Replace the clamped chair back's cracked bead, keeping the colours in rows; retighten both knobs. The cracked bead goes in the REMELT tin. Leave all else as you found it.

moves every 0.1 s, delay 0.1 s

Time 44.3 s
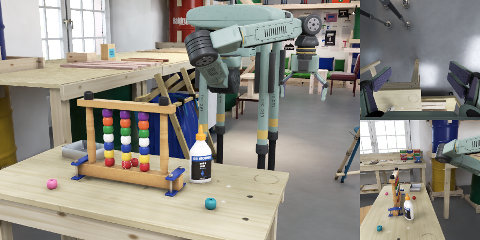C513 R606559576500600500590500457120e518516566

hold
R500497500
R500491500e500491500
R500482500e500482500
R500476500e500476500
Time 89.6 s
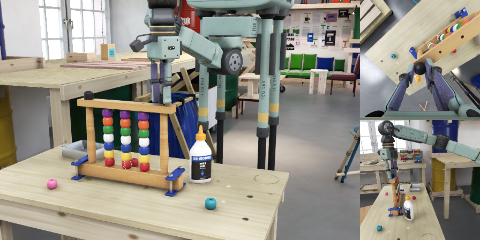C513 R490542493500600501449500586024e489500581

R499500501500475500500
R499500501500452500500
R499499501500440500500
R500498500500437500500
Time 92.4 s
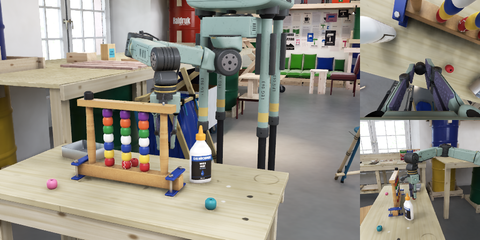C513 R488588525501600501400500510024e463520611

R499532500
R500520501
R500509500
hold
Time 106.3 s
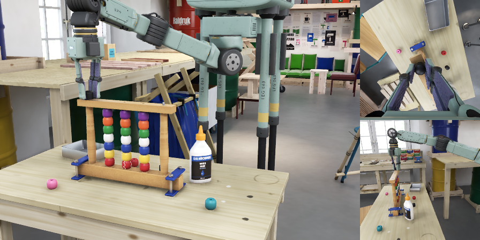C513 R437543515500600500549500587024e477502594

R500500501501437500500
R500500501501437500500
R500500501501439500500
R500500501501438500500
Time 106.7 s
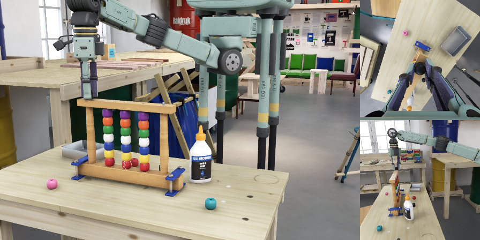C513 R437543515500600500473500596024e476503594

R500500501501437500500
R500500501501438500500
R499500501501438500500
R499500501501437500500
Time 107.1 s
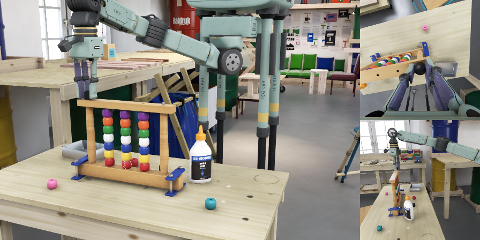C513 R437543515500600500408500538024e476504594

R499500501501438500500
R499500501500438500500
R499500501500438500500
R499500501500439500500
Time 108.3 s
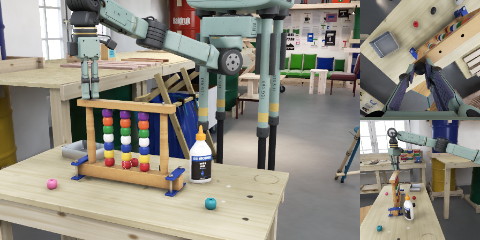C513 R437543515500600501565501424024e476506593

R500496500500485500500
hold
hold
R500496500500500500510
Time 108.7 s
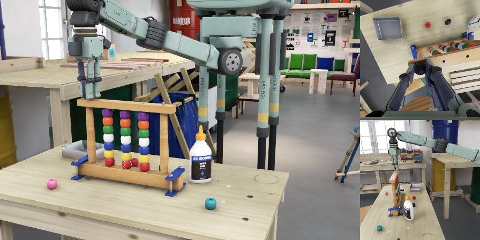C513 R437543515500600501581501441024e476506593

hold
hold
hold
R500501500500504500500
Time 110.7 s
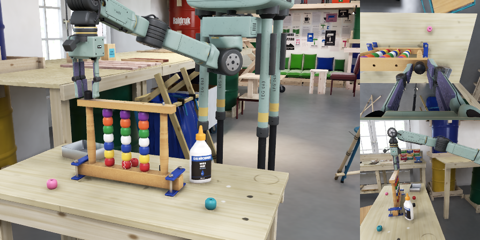C513 R437542516500600501418499558034e477504593

R500501500500562500500
R500500500500561501500
R500500500500562501500
R500500500500563500500
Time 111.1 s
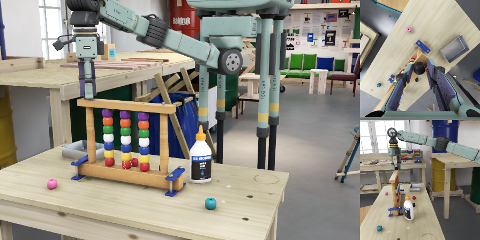C513 R437542516500600501494499600034e477503593

R500501500500563500500
R500501500500561500500
R500500500500561501500
R500500500500562501500
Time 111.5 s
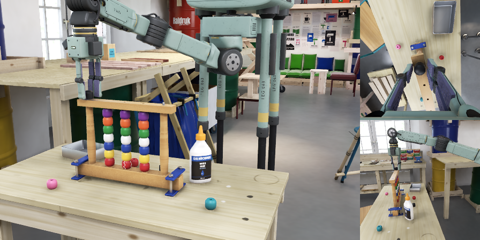C513 R437543516500600501575499567034e477502593

R500500500500562500500
R500501500500559500466e503496501
R500500500500537500500
hold
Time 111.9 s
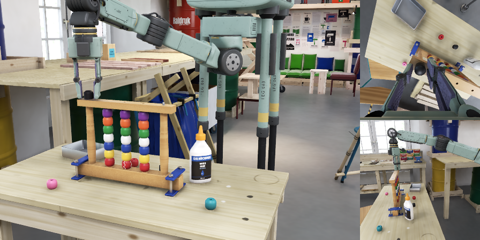C513 R437543516500600501599500489030e478501593

R500500500500502500500
hold
hold
hold
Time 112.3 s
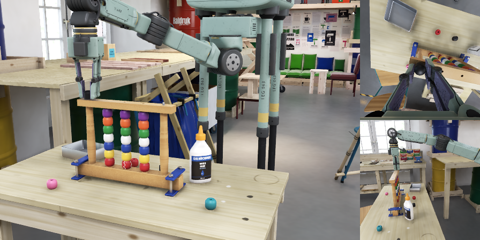C513 R437543515500600501599500484024e478501593

hold
R500500500500496500500
R500500500500475500500
R500500500500452500500
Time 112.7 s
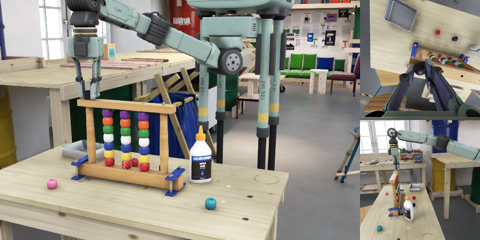C513 R437543515500600501599500489024e478501593

R500500500500440500500
R500500500500439499500
R500500500500437499500
R500500500500437500500
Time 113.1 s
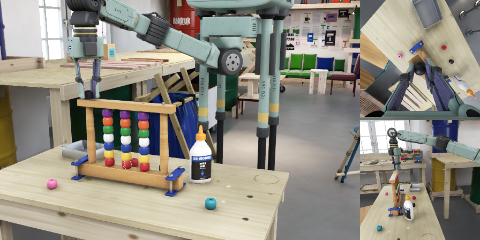C513 R437543515500600501574500567024e477502593

R500500500500439500500
R500500501500438499500
R500500501501438499500
R500500501501438500500
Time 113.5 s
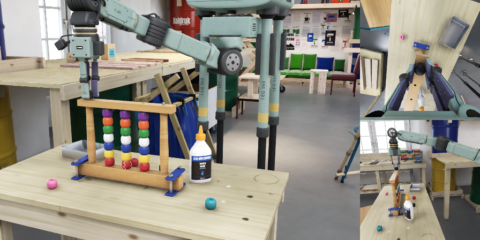C513 R437543515500600500495500600024e477503593

R501500501500437500500
R500500501501437499500
R500500501501438500500
R500500502500437500500
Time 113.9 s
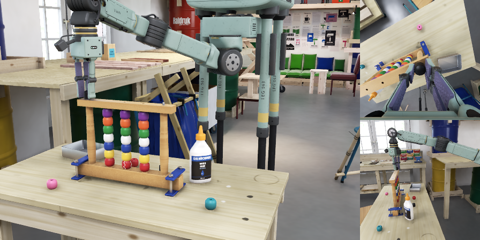C513 R437543515500600500418500557024e477504593

R500500502500439500500
R500500502501438500500
R500500502501438500500
R499500502501438500500
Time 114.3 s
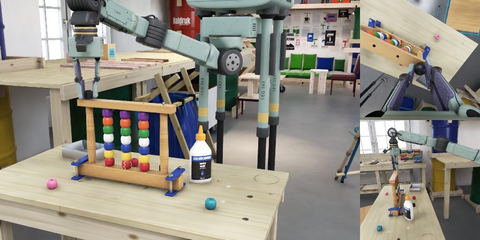C513 R437543515500600500408500462024e476504594

R499500502501438500500
R499500501501438500500
R499500501501437500500
R499500501501437500500
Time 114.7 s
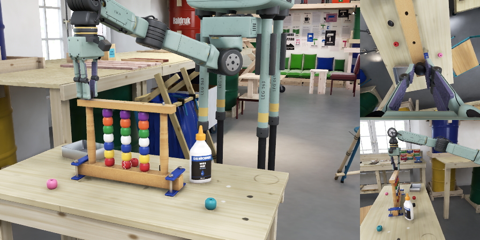C513 R437543515500600500462500407024e476505593

R499499501501439500500
R499498501501438500500
R499497501501438500500
R499496501501442500500
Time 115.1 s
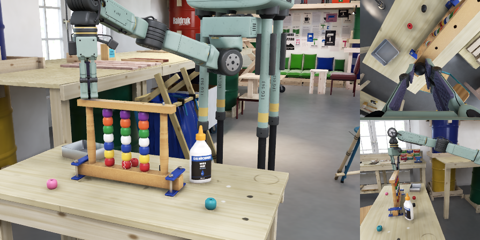C513 R437542515500600500548500412024e476505593

R499496500500463501500
R499496500500485501500
hold
hold
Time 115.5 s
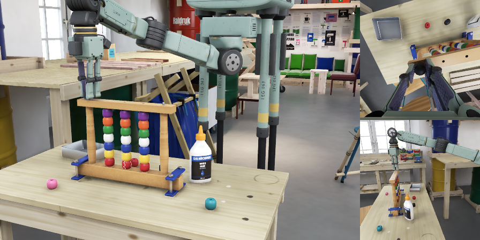C513 R437542515501600501581500441024e476506593

R499496500500500501511
hold
hold
hold
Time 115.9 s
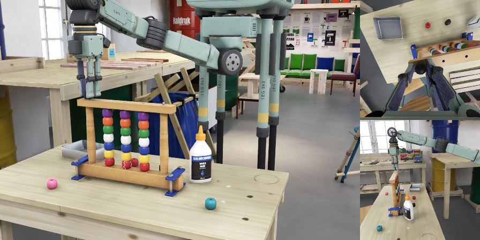C513 R437541516500600500581500442035e477505593

R500501500500505500500
R501500500500525500500
R500500500500547500500
R500500500500560500500
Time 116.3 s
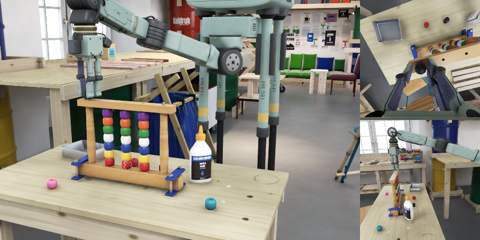C513 R437542516500600501565501424035e477505592

R500501500500562500500
R500501500500562500500
R500500500500562501500
R500500500500562501500
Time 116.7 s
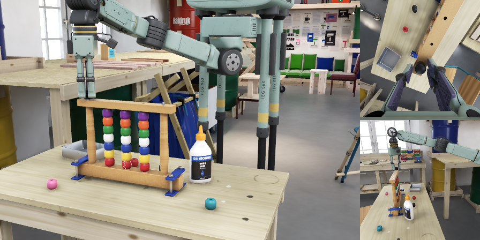C513 R437542516500600501472501404035e477505593

R500500500500562500500
R500501500500561500500
R501501500500562500500
R501500500500562501500
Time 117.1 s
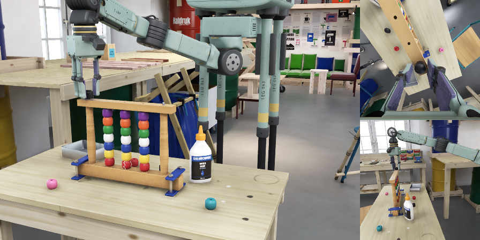C513 R437542516500600501412500452035e477504593

R500500500500562501500
R500500500499562500500
R500500500499563500500
R499500501500563500500
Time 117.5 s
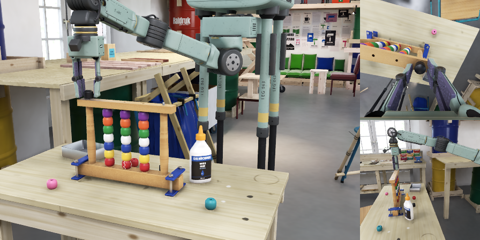C513 R437542515500600500407500538035e476504594

R500500500500563500500
R500501500500562500500
R500500500500561500500
R500500500500563500500
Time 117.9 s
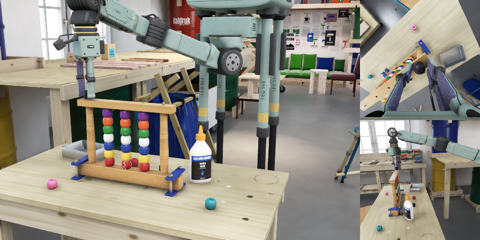C513 R437542516500600500472500596035e477503594

R500500500500563501500
R500501500500563501500
R500501500500563500500
R500501500500562500500
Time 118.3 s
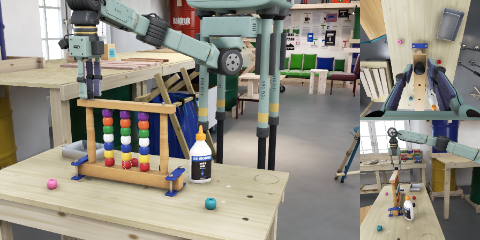C513 R437542516499600500558500581035e477502594

R500500500500561500500
R500500500500561500500
R500500500500559500465
R500500500500539500500
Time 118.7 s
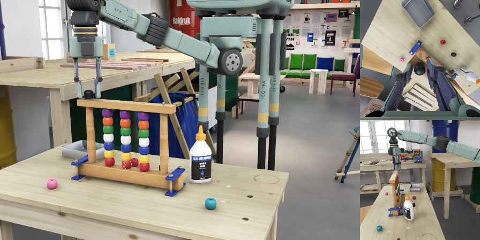C513 R437543516500600501600500506035e477502594

hold
hold
hold
hold
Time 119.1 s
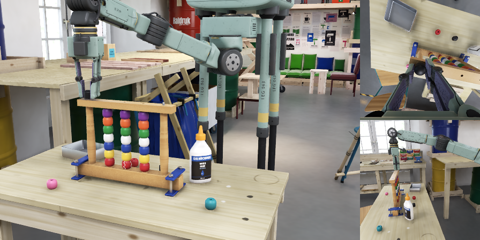C513 R437542516500600500599500484025e477501594

R500500500500500500500
hold
R500500500500496500500
R500500500500475500500
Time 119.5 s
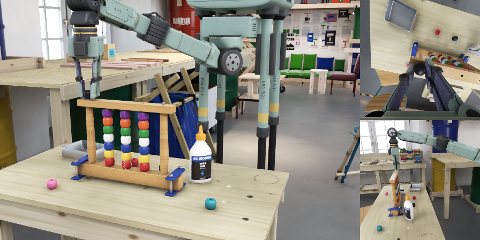C513 R437542516500600501599500484024e477501594

R500500500500453500500
R500500500500440500500
R501500500500438500500
R501500500500437499500
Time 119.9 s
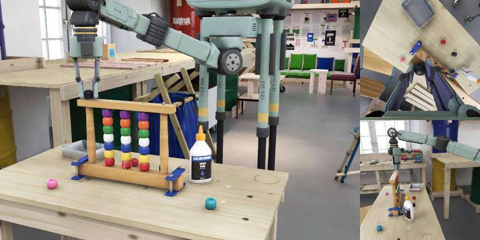C513 R437542516499600500587500549024e477502594

R501500500501438499500
R501500501501436500500
R501500501501438499500
R501500501501437499500
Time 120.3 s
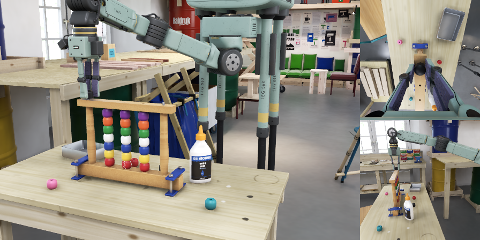C513 R437542515499600500517500599024e477503593

R501500501501437500500
R501500502501438500500
R501500502501439500500
R501500502501437500500
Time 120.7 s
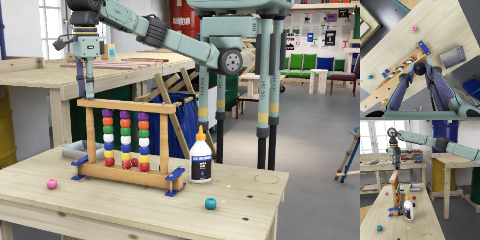C513 R437542515500600500425500567024e476504594

R501500502501438500500
R500500502501437500500
R500500502501438500500
R500500502501438500500
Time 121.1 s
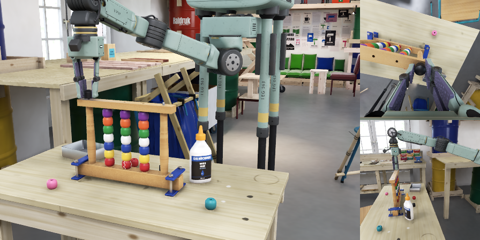C513 R437542515500600500400500494024e476504593

R499500502501438500500
R499500502501439500500
R499500502501438500500
R499500502501438500500
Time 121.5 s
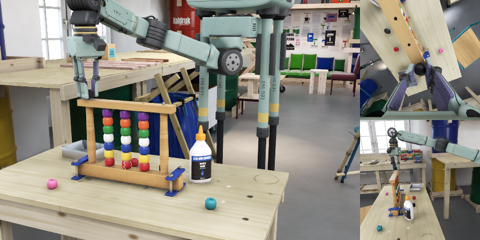C513 R437542515500600500442500419024e476505593

R499500501500437500500
R499499501500439500500
R499498501500439500500
R499497500500439500500
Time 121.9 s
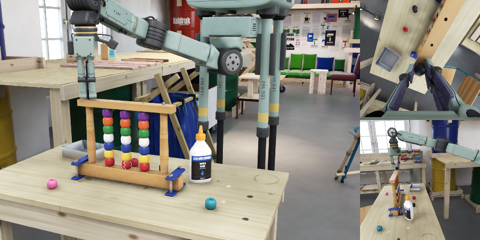C513 R437542515500600500527500404024e476506593

R499496500500441500500
R499496500500463500500
R499496500500486501500
hold
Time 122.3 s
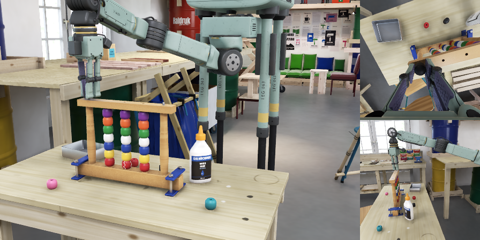C513 R437542516500600501581500441024e476506593

hold
R500496500500500500510
hold
hold
